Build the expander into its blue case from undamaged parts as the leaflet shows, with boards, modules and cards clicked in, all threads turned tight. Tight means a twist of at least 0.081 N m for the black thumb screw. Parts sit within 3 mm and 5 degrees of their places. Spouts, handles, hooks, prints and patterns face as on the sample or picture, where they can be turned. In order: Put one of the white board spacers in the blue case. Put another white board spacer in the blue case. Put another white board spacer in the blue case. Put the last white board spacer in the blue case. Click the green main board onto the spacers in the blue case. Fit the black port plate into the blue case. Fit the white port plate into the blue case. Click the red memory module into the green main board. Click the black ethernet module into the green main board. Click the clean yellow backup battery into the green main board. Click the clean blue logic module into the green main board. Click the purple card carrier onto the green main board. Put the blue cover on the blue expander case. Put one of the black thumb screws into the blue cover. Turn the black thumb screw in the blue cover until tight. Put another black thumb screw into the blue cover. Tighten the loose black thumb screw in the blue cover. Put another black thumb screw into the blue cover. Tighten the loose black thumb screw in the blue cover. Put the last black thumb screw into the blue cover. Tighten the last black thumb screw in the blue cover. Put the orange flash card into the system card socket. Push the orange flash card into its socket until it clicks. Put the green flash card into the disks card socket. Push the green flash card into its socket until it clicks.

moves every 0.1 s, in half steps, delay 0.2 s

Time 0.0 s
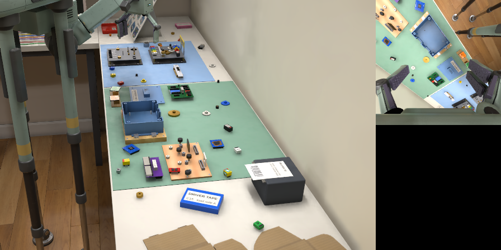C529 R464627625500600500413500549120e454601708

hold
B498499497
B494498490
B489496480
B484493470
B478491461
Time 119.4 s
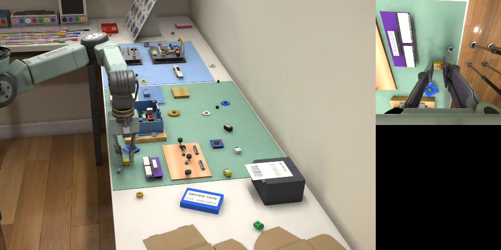C529 R458694549500600501402500478021e427638633

R511446534500526500500
R519452561500554500500
R526466581501576502500e458484541
R528472594501586502500e451486547
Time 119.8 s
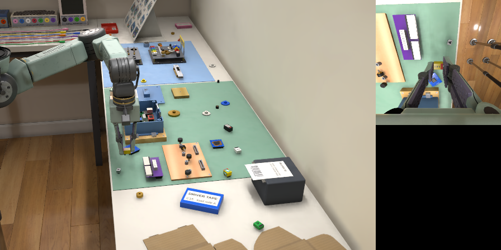C529 R460683554501600500400501492021e423635637

R529472598500588500500e445476544
R529476598500590500500e448486541
R529480596503588500500e454480532
R531486597503588500500e459490528
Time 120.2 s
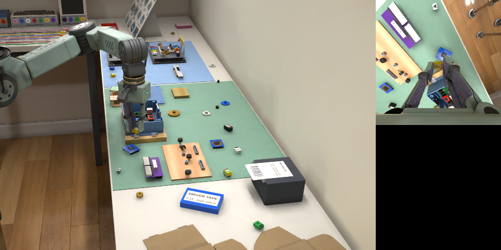C529 R466677574500600500415500553021e411631647

R529490596502586499500e462492523
R524494575500570500500e469486516
R517496555500552500500e480490510
R509498528502528499500e492500506
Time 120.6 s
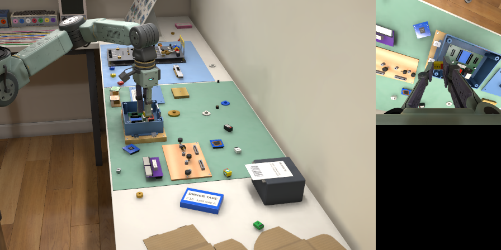C529 R473674597500600500469500595021e403629652

R503500510502510499500
hold
hold
hold
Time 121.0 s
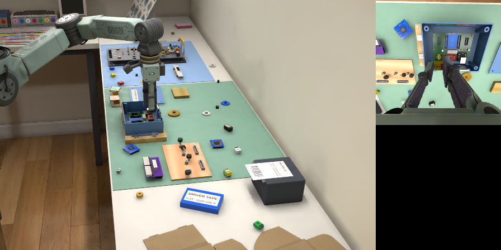C529 R474673600500600500481500598021e402629653

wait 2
R501520502500502500500
R501538504498502501500
R500550503
R500546500
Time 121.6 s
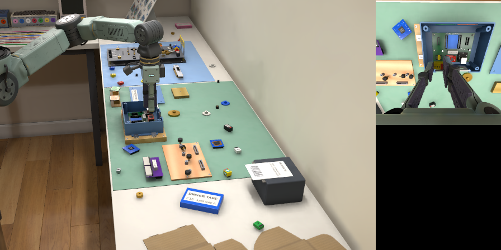C529 R474678601500600500482500598021e402631653

R500530500
hold
hold
hold
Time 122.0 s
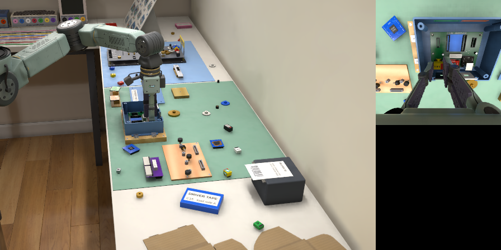C529 R474684601500600499482500598021e402634654

hold
R500506500
R500514500
hold
R500504500501500502500
hold
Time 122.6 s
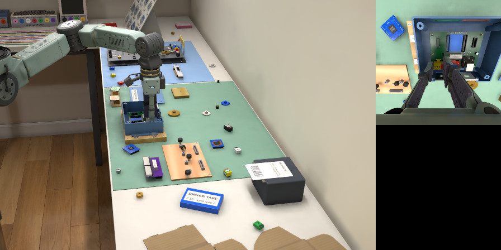C529 R474686601500600500482500598021e402635654

hold
R500508500
R500516500
R500518500
